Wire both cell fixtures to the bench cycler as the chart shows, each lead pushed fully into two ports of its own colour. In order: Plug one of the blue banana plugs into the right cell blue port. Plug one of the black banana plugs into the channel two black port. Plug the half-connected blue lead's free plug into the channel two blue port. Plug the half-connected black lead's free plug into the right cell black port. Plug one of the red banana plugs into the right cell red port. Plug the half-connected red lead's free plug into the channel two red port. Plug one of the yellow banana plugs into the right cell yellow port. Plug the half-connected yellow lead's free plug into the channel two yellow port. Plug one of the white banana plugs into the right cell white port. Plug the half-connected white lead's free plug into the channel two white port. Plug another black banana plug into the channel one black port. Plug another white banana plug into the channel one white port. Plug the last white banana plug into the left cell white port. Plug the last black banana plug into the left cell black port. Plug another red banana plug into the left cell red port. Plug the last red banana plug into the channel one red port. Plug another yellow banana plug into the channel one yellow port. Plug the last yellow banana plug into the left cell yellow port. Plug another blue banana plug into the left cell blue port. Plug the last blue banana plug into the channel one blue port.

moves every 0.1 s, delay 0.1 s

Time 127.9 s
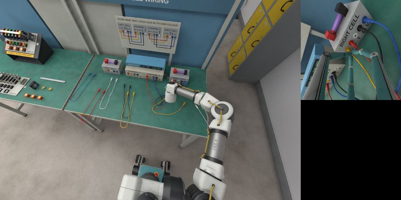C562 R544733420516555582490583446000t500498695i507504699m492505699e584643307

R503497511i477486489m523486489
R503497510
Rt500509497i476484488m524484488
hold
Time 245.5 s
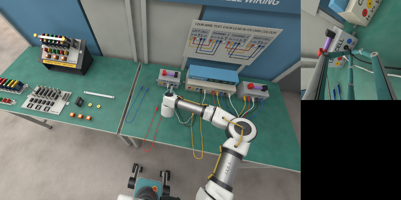C562 R537710386520552583488585449006t500492699i509504699m491504699e591633283

hold
R501498503499499500500t500503499i494498498m506498498
R502497507498497501500t500509497i487493495m513493495
R503496509498497501500t500513495i481490492m519490492
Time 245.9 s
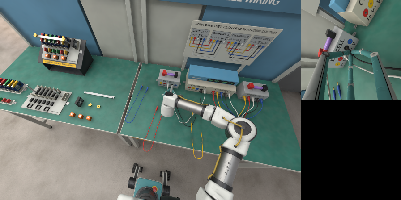C562 R538710387520552583489585449005t500492699i509504699m491504699e591633283

R503496510498497501500t500506498i488494496m512494496
R503496511t500502499i492496497m508496497
R502497510
R503497510m508495497
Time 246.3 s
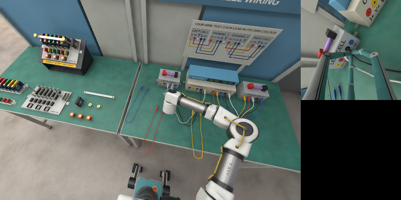C562 R538710389516555582490584446001t500497697i508505699m492505699e593633282

R503498510
hold
hold
hold
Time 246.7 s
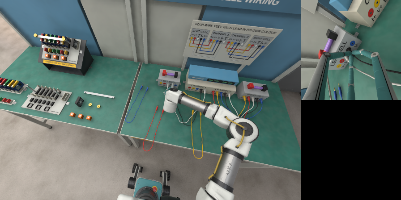C562 R539709391516555582490583446002t500497697i508506699m492506699e592633282

hold
R501499502
R500500499
R499501497
R498501495
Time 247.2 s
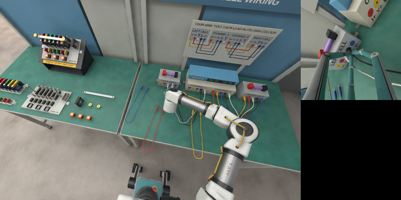C562 R539710391516555582490584446002t500496697i508505699m492505699e593633282

Rt500501500
hold
hold
hold
hold
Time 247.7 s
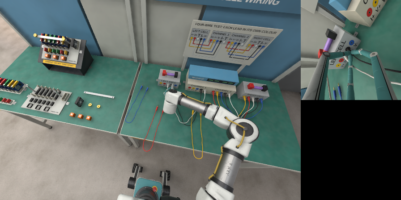C562 R538710390516554582490584447001t500495698i507502698m493503699e593634282

hold
R499499498t500502500i493498498m507498498
R499499497t500497500i499501499m502501499e499498500
R498497496t500492501i504504500m496504500
R498493495t500491502i506506501m494506501
R496483489i506505501m494506501
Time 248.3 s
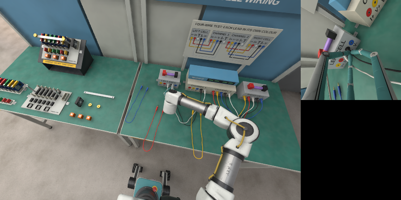C562 R538710389516554582490584447005t500491698i508503698m492503698e593633282

R493475481i503502501m497502501
R483478468500501500500
R473488456499502500500e492488501
R464499449498503500500e485492507
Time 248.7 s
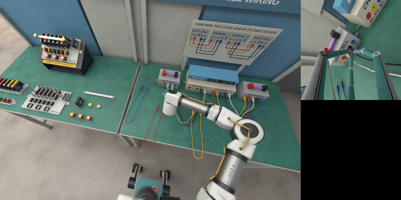C562 R537705385516554582490584447018t500485700i513508699m486508700e594629280

R460504445498504500500e479493511
R459506443498504500500e474497514
R459506443498504500500e471497515
R460507444497504500500e467499516
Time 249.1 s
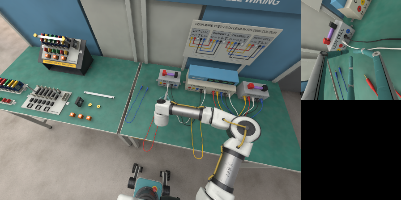C562 R524705365519556581487583445018t500485700i513508700m486508700e588626283

R462509447497504500500
R468518454
R476523465499502500500
R486520479
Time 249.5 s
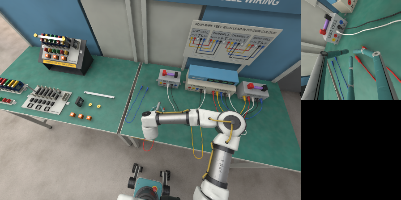C562 R512709347522558578484581444018t500485700i513508700m486508700e576627289

hold
hold
hold
R496507505500502500500
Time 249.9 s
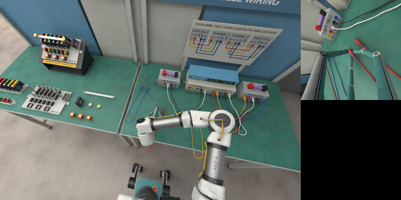C562 R509714342523559578484581444018t500485700i513508700m486508700e572630291

R494514510500503500500
R494517511500503500500
R497514508
R499507503e498505502
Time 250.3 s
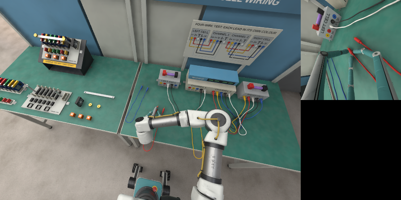C562 R508718344525559577482581444018t500485700i513508700m486508700e569634292

Re499500500
R500502500
Ri500503501
Rm500504501
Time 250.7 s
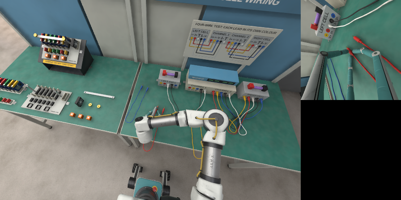C562 R508719345525559577482581444016t500485700i513505699m487505699e568634293

Rt500504500i498501501m503502501
Rt500503499i497501500m503501500
Rt500504499i496500499m504500499
Rt500503499i496500499m504500499
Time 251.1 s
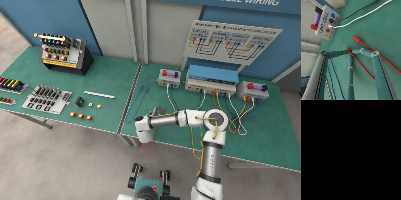C562 R508720346525559577482581444012t500488700i511504699m488504699e568634293

hold
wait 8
R499499499
R498498499
R498497499
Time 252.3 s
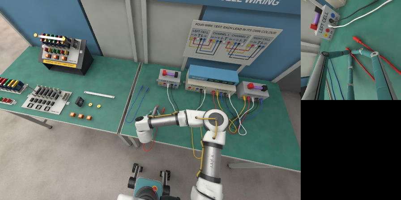C562 R508720346525559577482581444007t500490699i509503699m490503699e568634293

R498495499
R499492499
R499489499t500501500
R499484500
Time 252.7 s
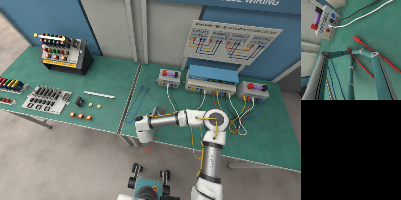C562 R508719346525559577482581444007t500491699i509504699m491504699e568634293

R499481500
R499484500
hold
hold
